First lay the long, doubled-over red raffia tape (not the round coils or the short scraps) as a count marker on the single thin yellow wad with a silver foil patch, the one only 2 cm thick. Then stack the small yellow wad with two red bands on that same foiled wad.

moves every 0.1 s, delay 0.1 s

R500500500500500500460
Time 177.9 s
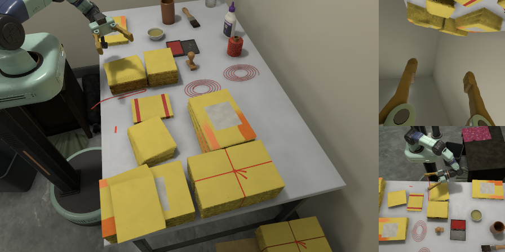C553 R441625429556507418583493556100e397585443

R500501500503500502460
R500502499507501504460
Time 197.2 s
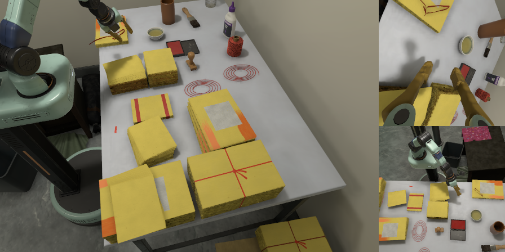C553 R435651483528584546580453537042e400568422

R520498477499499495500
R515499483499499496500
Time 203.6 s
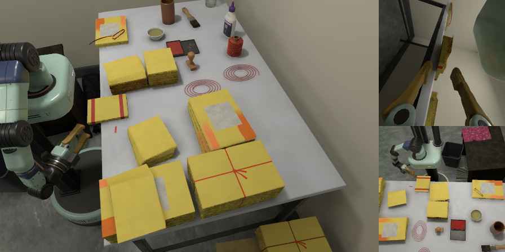C553 R407679377531500595501400500042e387632340

R509500518
R511500522
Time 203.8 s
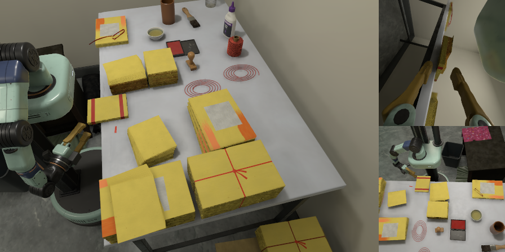C553 R408679380531500595500400500042e388631340

R510500523
R508500521
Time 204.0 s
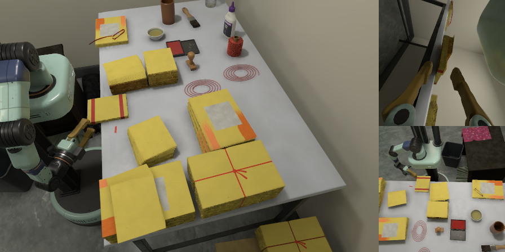C553 R411679385530500595500400500042e390630340

R505500517
R503500509
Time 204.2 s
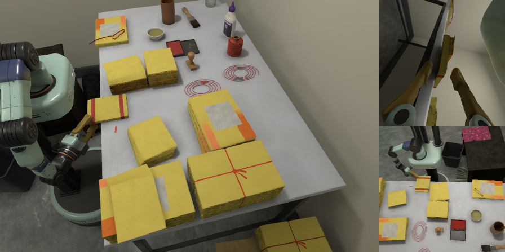C553 R412679389530500595501400500042e392629340

hold
hold
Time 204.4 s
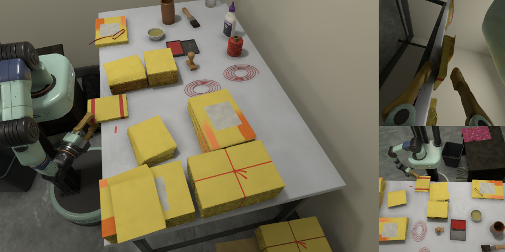C553 R413679390531500595500400500042e393628340

R500500500
hold
R500500500500500499460
R500500500500500499460
R500500500500500500460
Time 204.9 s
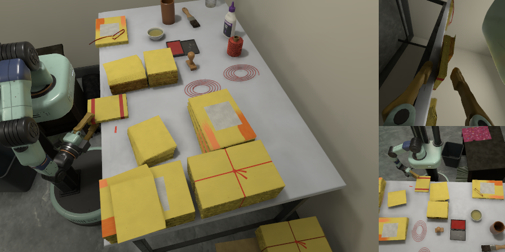C553 R413679390531500595500400500042e393628340

hold
hold
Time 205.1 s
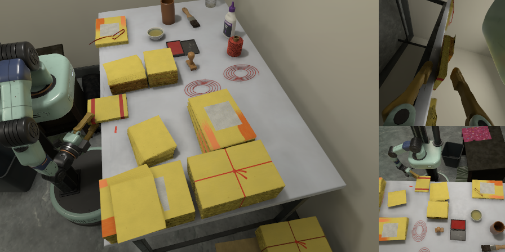C553 R413679390531500595500400500041e393628340

R500500500500500500466
hold
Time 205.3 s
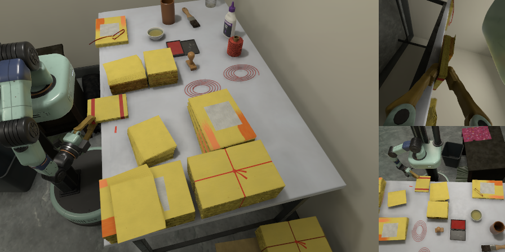C553 R413679390531500595500400500013e393628340

hold
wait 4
R500488500
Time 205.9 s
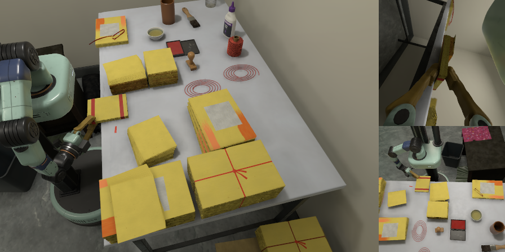C553 R413679390531500595500400500013e393628340

R501478499
R507477495502500500500
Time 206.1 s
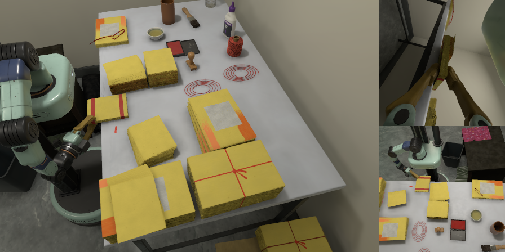C553 R413677390531501595500400501013e393626339

R515480492505499500500
R526477494506498499500
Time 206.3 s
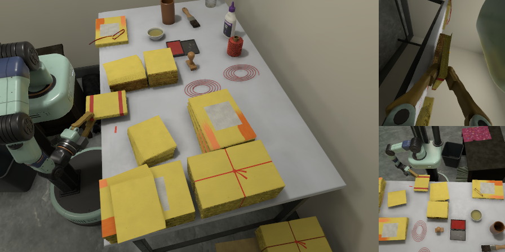C553 R414672390531500595501400500013e395621338

R533473500505498499500
R535471515503497500500
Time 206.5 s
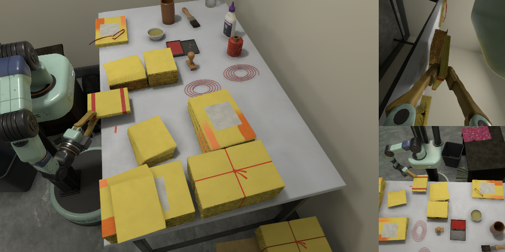C553 R419668388529497596500400497013e399619339

R532472529502496499500
R526476541501495499500
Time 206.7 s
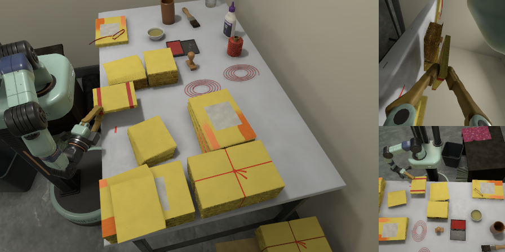C553 R426662390526495596500400495013e407614341

R519479548500496499500
R513482552500496499500
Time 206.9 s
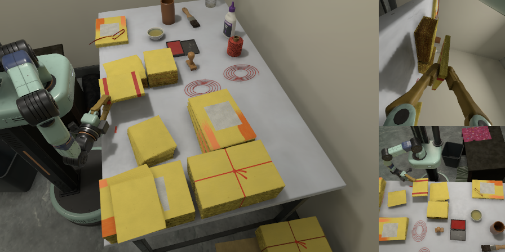C553 R432656399522495598500400495013e416609347

R508485554499496499500
R504488556499496499500
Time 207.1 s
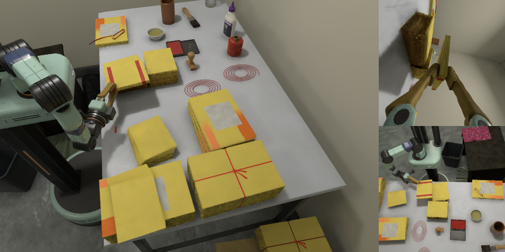C553 R436652410518496598499400496013e423604354

R501490556499496499500
R498492556499497499500
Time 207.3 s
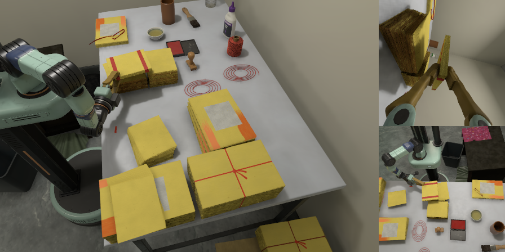C553 R437650422515497599499400497013e429601363

R495493556498497499500
R492494556498497499500
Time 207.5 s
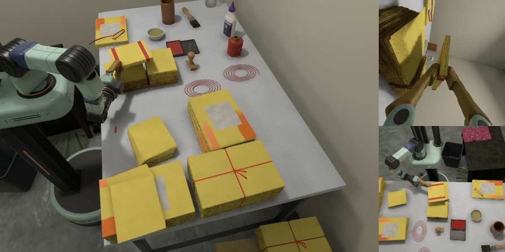C553 R437648434512498599498400498013e433599374

R490495556498498499500
R488496555
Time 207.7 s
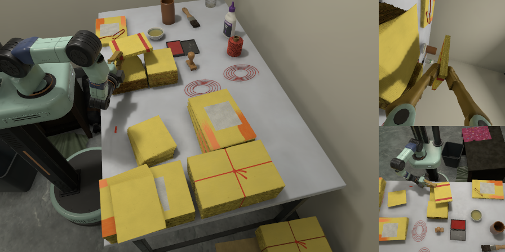C553 R435647446510500600498400500013e435596387

R486497555499499500500
R483498554499499500500
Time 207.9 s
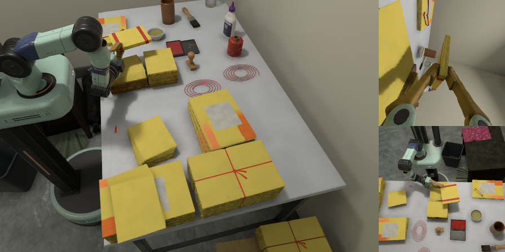C553 R433646458509501600497400501013e434595401

R480498554499499499500
R477499553499500499500
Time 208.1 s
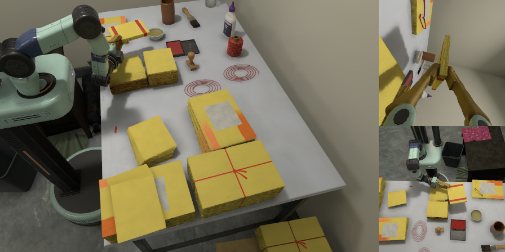C553 R430645470508502600498400502013e429594413

R475500551499501500500
R473501550499502500500
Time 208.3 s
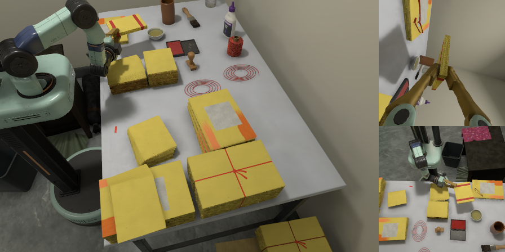C553 R425645481508502600497400503013e422593424

R470502548499502500500
R467503546500503500500
